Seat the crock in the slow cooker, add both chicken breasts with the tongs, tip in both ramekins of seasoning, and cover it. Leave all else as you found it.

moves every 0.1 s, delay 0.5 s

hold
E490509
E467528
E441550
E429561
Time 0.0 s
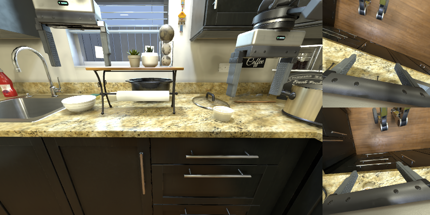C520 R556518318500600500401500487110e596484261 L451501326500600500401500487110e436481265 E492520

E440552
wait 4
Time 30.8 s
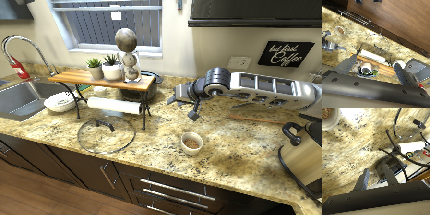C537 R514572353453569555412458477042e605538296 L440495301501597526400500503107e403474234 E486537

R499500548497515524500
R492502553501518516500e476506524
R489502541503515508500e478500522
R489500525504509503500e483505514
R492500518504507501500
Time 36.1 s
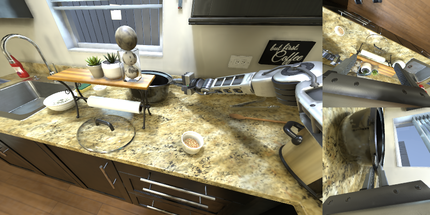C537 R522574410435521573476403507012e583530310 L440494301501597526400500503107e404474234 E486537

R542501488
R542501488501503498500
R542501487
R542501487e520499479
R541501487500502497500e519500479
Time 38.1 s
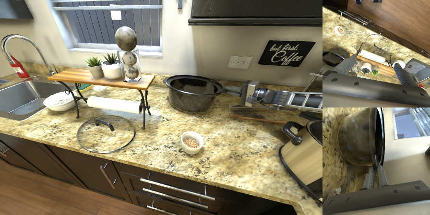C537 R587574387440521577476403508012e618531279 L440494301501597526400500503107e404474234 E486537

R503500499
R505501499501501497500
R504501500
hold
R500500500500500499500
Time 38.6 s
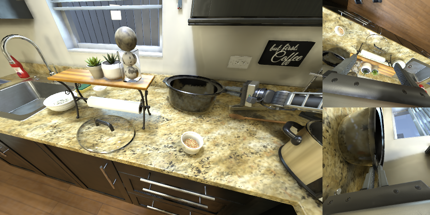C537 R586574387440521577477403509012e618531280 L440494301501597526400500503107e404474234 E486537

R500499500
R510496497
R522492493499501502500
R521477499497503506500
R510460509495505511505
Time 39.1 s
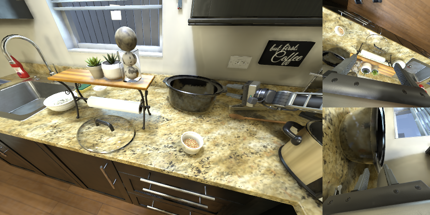C537 R588575387441522578475404508041e618531279 L441494301501597526400500503107e404474234 E486537

R488457512493508515500
R469464509491512518507
R457473506490515520500
R452479504490516520505
R450485503489515519500
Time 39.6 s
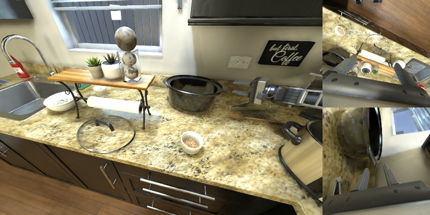C537 R595567386442521579480403511044e620530276 L441494301500597526400500503107e404474234 E486537

R450491502486514518500e493500515
R450499502481513517500e487496523
R448506501477512516500e480490531
R448513500473510514500
R450519499470508513503
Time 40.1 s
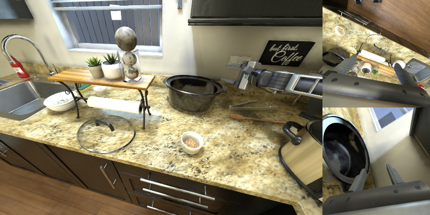C537 R576551390456518588519406528058e621527274 L441494301500597526400500503107e404474234 E486537

R452522498469507513500
R452522498469507513500
R455521497471506512500
R459518496474505511500
R468514496479504508500
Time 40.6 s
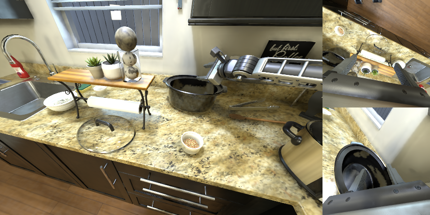C537 R548553391467543584552434554058e612523286 L441494301500597526400500503107e404474234 E486537

R477509498485502506500
R487505499492501504500
Re495497502
hold
hold
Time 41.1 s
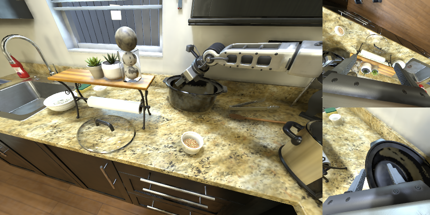C537 R524564389462573557569482570061e593517303 L441494301500597526400500503107e404474234 E486537

R499510503501502500500
R498520505501504501500
R498522504
R499519502
R500517501
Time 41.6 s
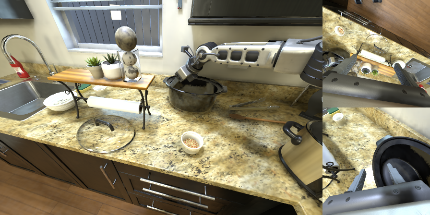C537 R519566389460577549571492570061e587516307 L440494301501597526400500503107e404474234 E486537

R500516500
R500509500
hold
hold
R500500500501500500460
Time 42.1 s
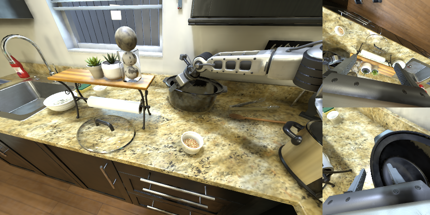C537 R518575390461576551573492568061e586519308 L441494301501597526400500503107e404474234 E486537

R500500500501500500460
R500499500500500500460
R501499501500501500477
hold
hold
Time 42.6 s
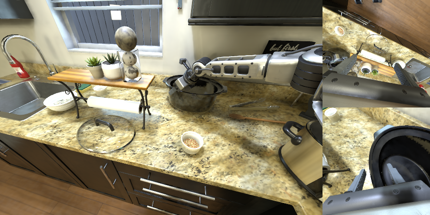C537 R518578390461576551573492568060e586521308 L441494301501597526400500503107e404474234 E486537

hold
R503498493500495501500
R505498485500491501500
R505498479500490501500
R504498476499491500500
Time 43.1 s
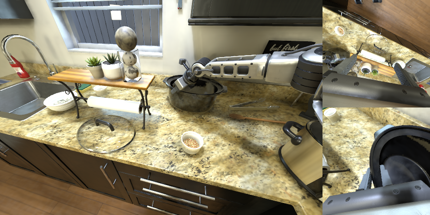C537 R518579390462576552574491567024e586521308 L441494301501597526400500503107e404474234 E486537

R505498475498492500500
R505498475499494501500
R506499475499495501500
R507499476499494500500
R507499476498494500500
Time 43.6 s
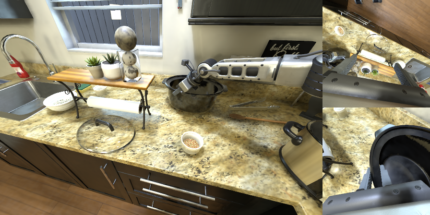C537 R520579384455576547564491576023e591522305 L441494301501597526400500503107e404474234 E486537

R508499476498494500500
R508499476498495500500
R509499476498495500500
R509499475498495500500
R509499476498495501500
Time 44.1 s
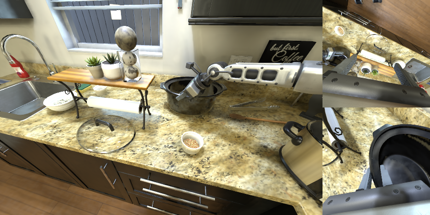C537 R523578373447575539550491586024e600524300 L441494301501597526400500503107e404474234 E486537

R509499476498494501500e512500487
R509499476498494500500
R509499476498495500500
R510499477498495500500
R510499477498494500500
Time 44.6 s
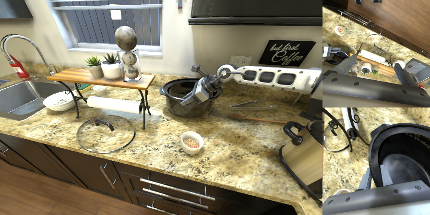C537 R526578362442576530535490593026e607527294 L441494301501597526400500503107e404474234 E486537

R510499477497494500500
R510499477497494500500
R510499477498494500500
R510499478498495500500
R509499480498496500500
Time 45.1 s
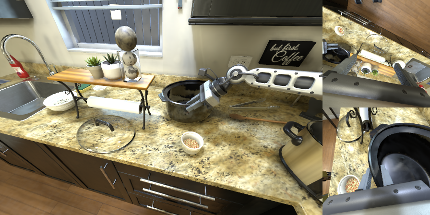C537 R530579352438576520519490598027e612528288 L440494301501597526400500503107e404474234 E486537

R507499486498498500500
hold
hold
hold
R500500499500500500500
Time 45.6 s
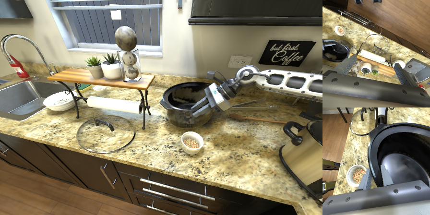C537 R535579343436576510504490599027e616530282 L440494301501597526400500503107e404474234 E486537

hold
hold
hold
R500500500500500500500
hold
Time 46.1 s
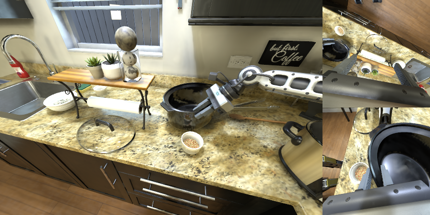C537 R536579341436576508501490599027e617530281 L440494301501597526400500503107e404474234 E486537

hold
hold
R500500500499503500529 L502500501500500499484
R500499499497504501500 L511503505501502494500
R501499498496505501500 L523506510503505488466
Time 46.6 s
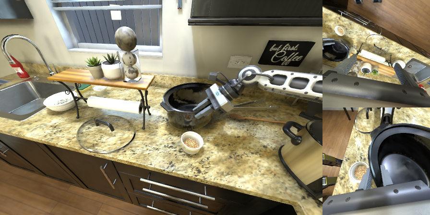C537 R536579341436576507497488599026e617530281 L441494301501597526400500503107e404474234 E486537

L537510516505507481500
R500497500499502500500 L548512520506509475480e489514513
R500484500 L555511522506509470500e488517516
R501470500499501501500 L559508523506507466500e486521519
R503467500497507504497 L558503522506504463500e486524520
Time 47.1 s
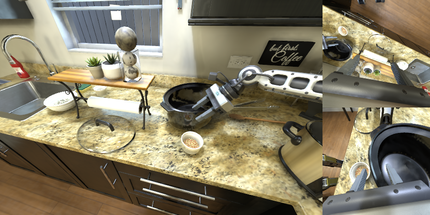C537 R536578341436576507500491600055e617530281 L444495303507596527400506505076e403475235 E486537

R507473500494514508500 L555500522504500462500e488526521
R510482500491520512497 L549499522501496463500e491526521
R514489501489524514493 L543501523499493465500e494524521
R518493502487525516500 L537507524497491468500e498522522
R524493505487524517500 L534515525495488471500
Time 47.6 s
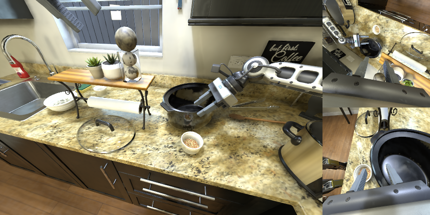C537 R536572340435576508504493600055e617529280 L468500312551580531414547520042e398483243 E486537

R533492509486523518500 L532526524492486475500
R540490513486522518500 L531535522491486478500
R546490515487520518500 L531544517490486482500
R549491518487518519497 L531550513489486486500e532501528
R550493523487517520500 L529554507490485490500e537501528
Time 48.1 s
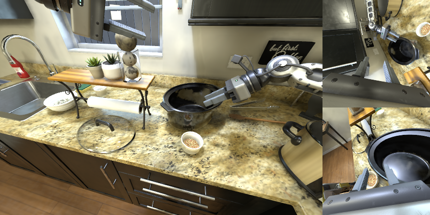C537 R544562341425561524543518589045e623532269 L495502326587529540463592513042e394495255 E486537

R547497528488516520500 L526557504490485493500e542503528
R540503535488514520500 L521558501492483496500e546506527
R533509541487513521500 L515558499494481500500
R524515546488512521500 L505556499496478504500
R516519548489511520500 L493552499498476508500
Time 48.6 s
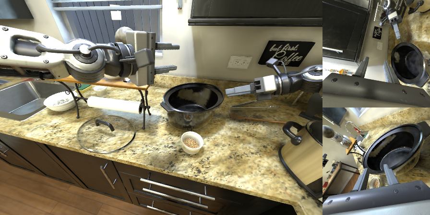C537 R567557349419542541558556559042e626535256 L512524335580509559496599490042e405499268 E486537

R510523550489509518500 L479545499501473513500
R505524549490508517500 L468537499504472516500
R501521540493506514500 L464525498506474517500e530513506
R500516529495505510500 L465514497507478516500e515520507
R500508516497503505500 L473508497505484513500e509515505
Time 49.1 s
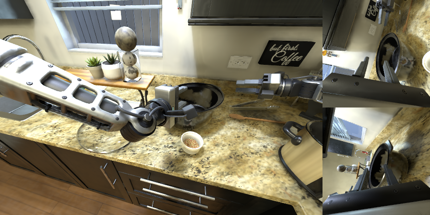C537 R585561370418521554541586529042e623534268 L520555335555516582503598479042e429503282 E486537

L482505498503489508500e507510503
L491501499502494504500e505504501
R500500500
hold
hold
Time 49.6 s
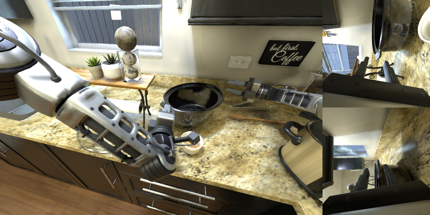C537 R588571390421508561520597513042e608541293 L504570334509517598483597484042e447510286 E486537

R489502505501501500500 L503503513500501500500
R479505510502501499500 L505506526
R474506512502501499500 L505507531500502500500e496511503
R475506511501501499500e494498506 L504506528e492516504
R480504508 L503504522e492515504
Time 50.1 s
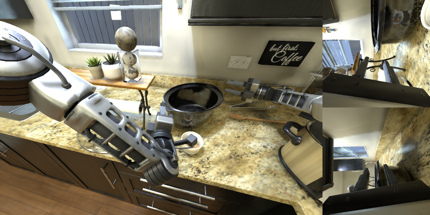C537 R588572391421508561520597512042e606543294 L500571333500515599479597485042e449512287 E486537

R486502506 L503503515e498509502
R493502504 L502502508e500504501
Le501500500
hold
R500500499500500500460 L500500500500500500460
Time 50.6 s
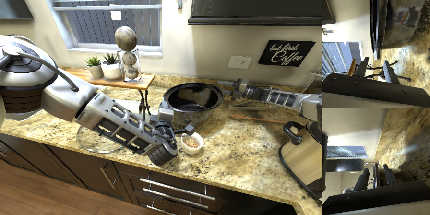C537 R577574396423508563521597514042e604542296 L502574346502515599478597486042e448516288 E486537

L500499500500500500460
L500499500500500500466
hold
hold
hold
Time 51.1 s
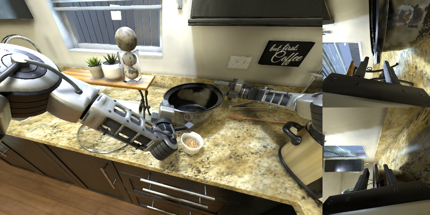C537 R574574397423508563521597514042e602543298 L503575349503515599478597486042e447519289 E486537

R502493500501500497500 L500493499
R503485500 L501485498
R505472498502501497500 L502473497499500502500
R506459494 L502462496501501502500
R507449489504503499500 L501453494502502501500
R509448486503504499500 L500452494502504501500
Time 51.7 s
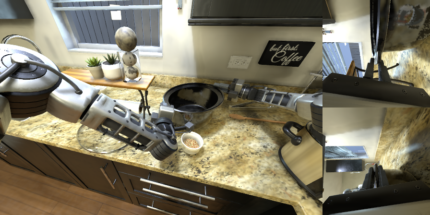C537 R574574397422507563520597513014e602543297 L503574349503515599479597486013e447519289 E486537

R509451479503506499500 L497456494502506502500
R509458472503508499500 L494464493501508502500
R509465467502509499500 L492470493501509501500e479475484
R508469465502510500500 L492473494502510501500e482474482
R506472465503510500500 L491476495502510502500e481478482
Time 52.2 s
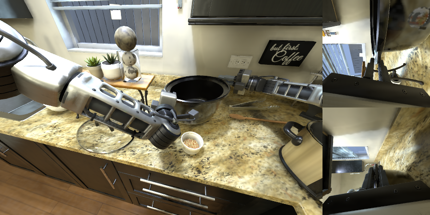C537 R577560394425510565523597512015e609535290 L504559348505517598479597485013e444509286 E486537

R505472465503510499500 L491477495502510502500e478485484
R504472464502510499500 L492477495502510501500e477489485
R505472464502510499500 L493477495502510501500e478490484
R504472464503510499500 L494477496502510502500e483488483
R504474465503510499500 L495478496502509502500e488486482
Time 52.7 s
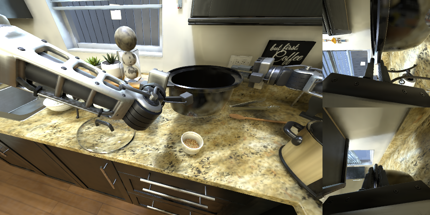C537 R581545379437510577525597507015e623533267 L502543345523517596477597489013e432495278 E486537

R502476470502509498500e500478467 L495480497502507501500e490489485
R502479475502507498500e497473473 L496484497502506501500e491495490
R502480478502506499500 L496485498502505501500e491497492
R501482478502506499500 L496486498502505501500e491499493
R500481478502506498500 L496485498502505501500e491500493
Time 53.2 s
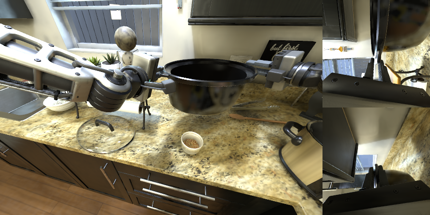C537 R583534361453509588525597503014e627536245 L499533344542517589475597494013e419489269 E486537

R498482479501505497500 L496485498502504501500e492499493
R498485486501503497500 L497488498502502501500e496498495
Le500498498
hold
hold
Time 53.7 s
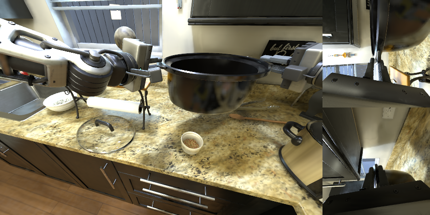C537 R584527349465509593525597500014e625517229 L498527343553516583474597497013e413487264 E486537

hold
R499496497 B500500495
B499500485
B499500474
R501496497 L500497498501500501500 B499500464
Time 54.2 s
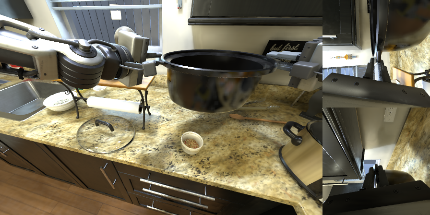C537 R584524344469509595526597499014e619503224 L498524342556516581474597499013e410487262 E486537

R501496497 B499500454
B499500445
R501497497501500499500 L500497498 B499500437
B498500431
B498500426
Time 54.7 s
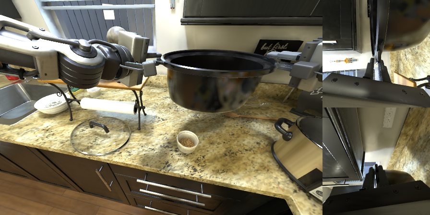C537 R584524344469509595526597499014e619503225 L498524343556516581474597499013e410487261 E486537

R500496497501500498500 B498500423
B498500421
B498500421
B498500423
B498500426
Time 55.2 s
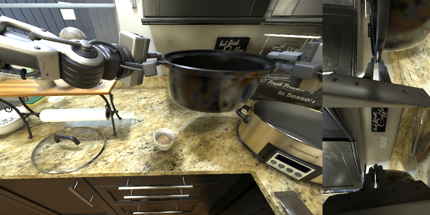C537 R584524344469509595526597499014e619504227 L498524343557516581474597499013e409487260 E486537

R499496498 L498496498 B498501431
B498501437
B499500445
B499500454
R499497499 L498497498 B499500464
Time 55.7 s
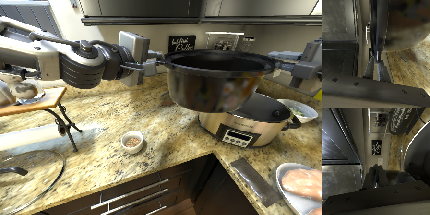C537 R584524344469509595526597499014e619504227 L498524343557516581474597499013e409488260 E486537

B499500474
R498496498 B500500485
R498496499501500498500 L498497498 B498500492
B488500484
R500496497 B475500468
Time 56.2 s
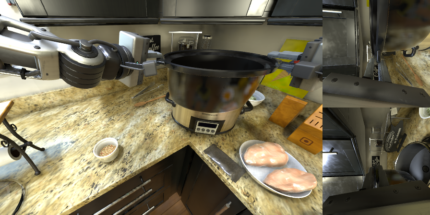C537 R584524344469509595526597499014e619504225 L498524343557516581474597499013e409487261 E486537

L503495493 B466501456
R505495492 B466501457
B476501469
hold
R495498503 L494499503
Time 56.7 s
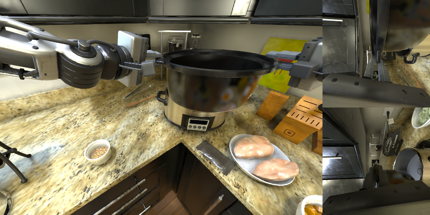C538 R584524345469509595526596499014e619503226 L498524343556516581475597499013e410487261 E486537

hold
hold
hold
hold
hold
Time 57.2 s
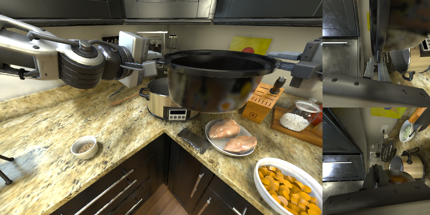C537 R584524344469509595526597500014e619504223 L498524342556516581474597499013e410487263 E486537

hold
hold
R496496506501500500500 L496497508501500500500e501501502
R491497518 L491498520e502504505
R485500533501500499500 L485500535e501511511
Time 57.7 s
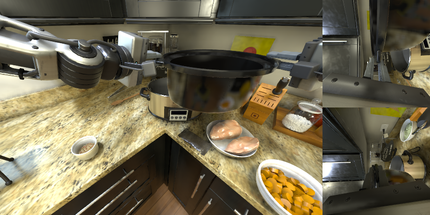C537 R584524344469509595526597500014e619504224 L498524343556516581474597499013e410487262 E486537

R482501542 L482501544e500519515
R480501546502500498500 L481500548502500501500e503521518
R480500547 L480500548e506522519
R480499547501500498500 L480500548
R480499546 L481500548
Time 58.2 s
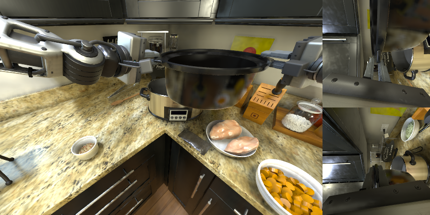C537 R582524350470508595525597499014e618499230 L495525349557516581475597499013e410489264 E486537

R481499546e480500549 L481499547
R482501542e477501545 L483501544
R487510527e485507532 L488512529
R494520511e494512520 L494522512e505534509
R499526500 L500527500e499533506
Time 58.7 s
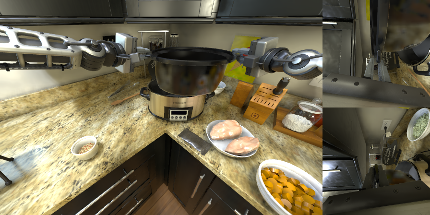C537 R572528377471508595525597500014e614493260 L485527376558515580475597500013e410503274 E486537

R500527497501500499500 L501528497e498526502
R499529496 L500530498
R499530497 L500531498
R500530497 L500531498
R500529498 L501529498
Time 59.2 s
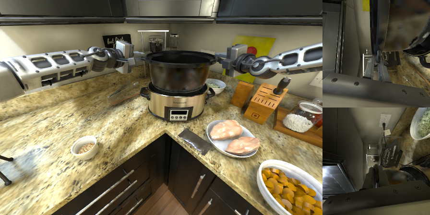C537 R565537393471508595525597500014e606497280 L479537393558515580475597500013e416523283 E486537

R500524497 L500524498
R499518497 L500519498e506525498
R500511497 L500512498e506520499
R500507498 L500508498e505513500
R499506498 L500505499e504509499
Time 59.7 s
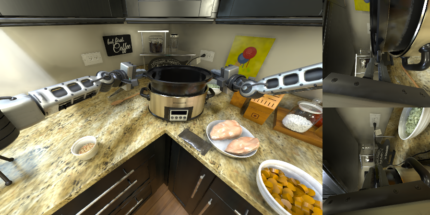C537 R565556393471508595525597500014e606507287 L479556393558515580475597500013e416540283 E486537

R499505498 L500505498e503508499
R499502497 L500502498e502504500
R500501498 L501501499500500501500e502500501
Le501499501
hold
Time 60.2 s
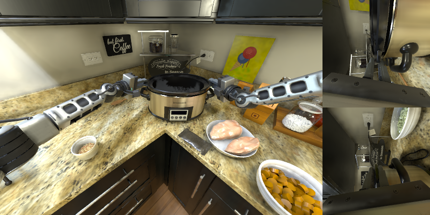C537 R565566393471508595525597500014e605513291 L479566393557515580475597500013e418553282 E486537

R500497499500500500500 L500497499500500500500
hold
hold
hold
R500497498501500500500 L500496498500500500500
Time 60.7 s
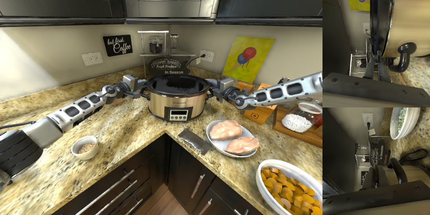C537 R565567393471507595524597501014e604514293 L479567393557514581475597500013e420556282 E486537

hold
hold
hold
R500497498500500498523 L500496499500500501524
R500500498 L500500499
R500503498500500496500 L500506499500500503500
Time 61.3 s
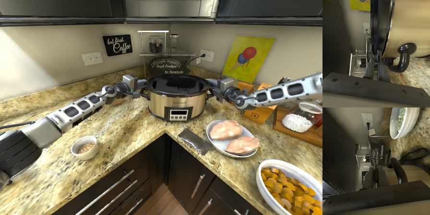C537 R565567393471506595522598501013e604514292 L479567392557514581477597500012e419556281 E486537

L500510501
R500504501499500498500
hold
hold
R508499498500504500500 L490498500
R520497495500509500500 L476494501500501500503
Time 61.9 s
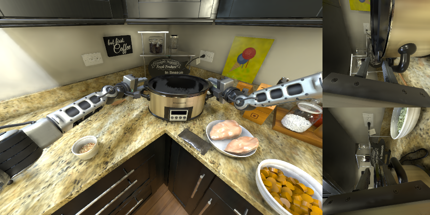C537 R565567393471507595525597501036e604514293 L479567393557514581475597501036e420556282 E486537

R524484492500514500500 L471481500
R519467490500517500500e503473484 L476465500499500499528
R512454487500517500500e496463484 L489452499497499492500
R507450483500517500500e490458483 L501452497495499481518
R504454479498517502500e487458481 L510455496492498472500
